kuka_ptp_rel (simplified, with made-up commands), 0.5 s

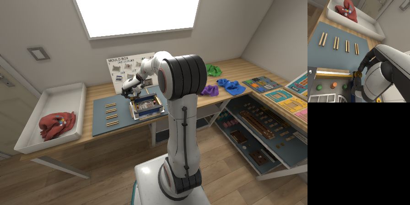R joints 4 18 102 26 63 -109, 619 91 82, -2 0 -100, 45 89 -1, 7, tips 24 45 154, 25 86 156, 9 61 91, -14 59 82, -31 59 74. Torso joints 403. Base. Camera 16 130 669, 64 -23 -74, -34 -94 0

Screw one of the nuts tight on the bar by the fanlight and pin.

PTP_REL {A1 -4.37, A2 -8.52, A3 11.14, A4 1.03, A5 -25.48, A6 38.60}
GRIP(0.0)
SET_middle({middle_x 0.0, middle_y 1.2, middle_z -0.6})
SET_ring({ring_x -0.9, ring_y 1.6, ring_z -0.5})
SET_little({little_x -0.2, little_y 0.6, little_z -0.9})
